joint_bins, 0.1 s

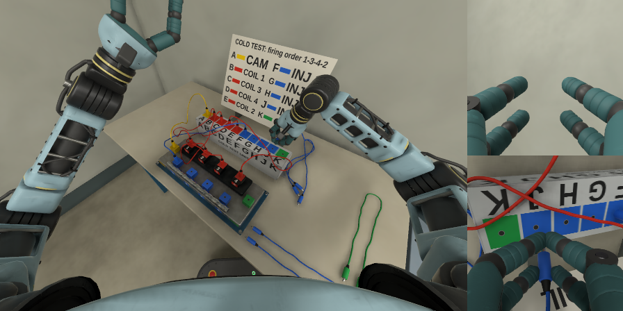R joints 58 47 -51 107 66 -92 1, 524 -182 987, 28 16 -95, 63 71 31, 0, tips 19 -4 132, 19 6 132, -19 12 131, -19 -12 131. L joints 41 46 -25 120 -6 6 93, 506 103 1363, 44 -67 60, 16 -60 -78, 30, tips 19 23 131, 19 -24 131, -19 -24 131, -19 23 131. Torso joints 706. Base. Head -2 52. Camera 129 -3 1399, 61 -2 -79, -4 -100 0

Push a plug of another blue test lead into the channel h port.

136 117 121 121 123 119 123 0 128 128 128 128 128 128 128 128 128 128 128 128 128 128 128 128 128 128 128 70 128 128 128 128 128 128 128 128 128 128 128 128 128 128 128 128 128 128
